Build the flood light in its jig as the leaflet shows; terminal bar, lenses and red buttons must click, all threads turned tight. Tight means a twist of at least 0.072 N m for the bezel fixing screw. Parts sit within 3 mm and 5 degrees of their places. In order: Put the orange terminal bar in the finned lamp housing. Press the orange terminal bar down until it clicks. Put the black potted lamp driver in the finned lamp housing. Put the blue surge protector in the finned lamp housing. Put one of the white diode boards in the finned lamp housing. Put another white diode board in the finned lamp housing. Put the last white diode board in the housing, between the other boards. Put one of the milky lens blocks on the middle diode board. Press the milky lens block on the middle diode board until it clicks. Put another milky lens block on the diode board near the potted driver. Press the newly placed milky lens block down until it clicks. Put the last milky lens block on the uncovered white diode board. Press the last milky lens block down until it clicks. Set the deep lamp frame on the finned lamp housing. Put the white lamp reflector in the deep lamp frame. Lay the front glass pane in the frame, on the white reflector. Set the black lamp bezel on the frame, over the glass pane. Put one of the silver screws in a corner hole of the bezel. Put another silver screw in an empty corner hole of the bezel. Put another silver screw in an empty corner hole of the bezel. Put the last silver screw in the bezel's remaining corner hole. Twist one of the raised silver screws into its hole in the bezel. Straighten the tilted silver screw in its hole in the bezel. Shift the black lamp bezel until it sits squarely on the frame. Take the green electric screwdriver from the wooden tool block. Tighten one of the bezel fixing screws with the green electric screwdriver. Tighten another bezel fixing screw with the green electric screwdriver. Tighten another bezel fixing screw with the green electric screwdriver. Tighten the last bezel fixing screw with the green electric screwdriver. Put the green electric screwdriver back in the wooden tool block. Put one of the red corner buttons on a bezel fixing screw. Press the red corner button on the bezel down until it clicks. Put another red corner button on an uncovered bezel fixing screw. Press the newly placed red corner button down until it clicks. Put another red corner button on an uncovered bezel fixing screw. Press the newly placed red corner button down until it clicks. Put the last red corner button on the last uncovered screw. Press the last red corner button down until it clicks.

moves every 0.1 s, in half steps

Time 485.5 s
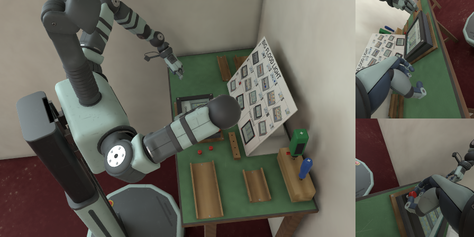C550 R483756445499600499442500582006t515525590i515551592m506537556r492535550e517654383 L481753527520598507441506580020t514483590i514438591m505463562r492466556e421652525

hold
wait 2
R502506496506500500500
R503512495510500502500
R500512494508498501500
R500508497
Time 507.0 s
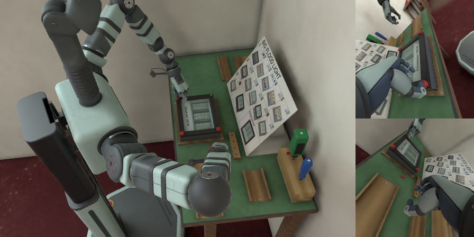C550 R515744402499600500518500598016t514519591i514559592m506536562r492534555e504650324 L484754492501600498444502583019t514484595i514441591m505464562r492466555e437647515

L497488500t500498497
L499492499t500497496
L503492489500496500500
L513488470500490500500
L527484446501484499500
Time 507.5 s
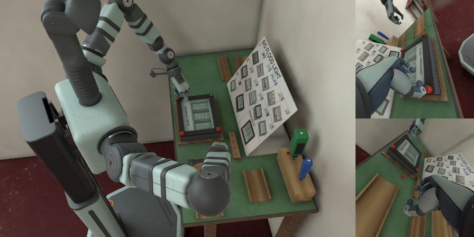C550 R515744402499600500518500598016t514519591i514559592m506536562r492534555e504650324 L486752488501600498440503580016t514481591i514441591m505464562r492466555e437645514

L537484427503476500500
L543486416501472501500e536490465
L546490411500470500500e542494460
L545494409500470500500e550496451
L545500409501470501500e558498438
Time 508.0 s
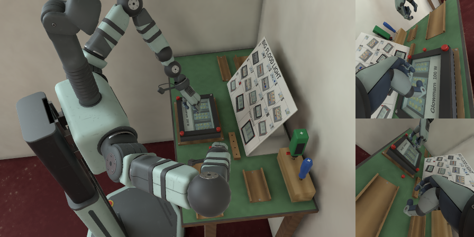C550 R515744402499600500518500598016t514519591i514559592m506536562r492534555e504650324 L498749466501600499422501562016t514481591i514441591m505464562r492466555e446642504

L545506409501470501500
L545512409501470499500
L545516412501470499500
L543524413500470500500
L540534422500470500500
